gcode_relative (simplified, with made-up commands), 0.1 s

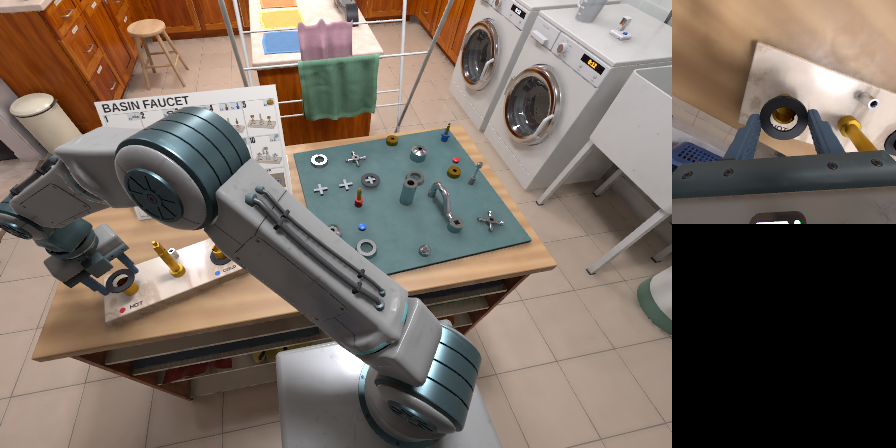R 372 528 90, 0 0 -100, 63 -78 0, 54. Base. Camera -4 136 682, 58 -11 -80, -19 -98 0

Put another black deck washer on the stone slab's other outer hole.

G91 G1 X0.5 Y0.0 Z-1.3 A0.0 B0.0 C0.0 S44.1
